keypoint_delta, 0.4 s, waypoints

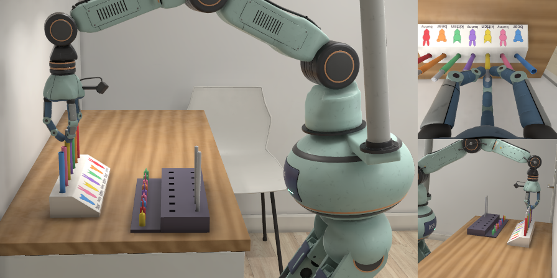R -330 398 1508, 2 100 0, -43 0 -90, 7, tips 0 -12 146, 11 6 146, -9 5 146. Base. Camera 558, 0 26 97, 100 -2 0

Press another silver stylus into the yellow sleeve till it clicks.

R501474499504501507497501494t500497500i502501500m496502500
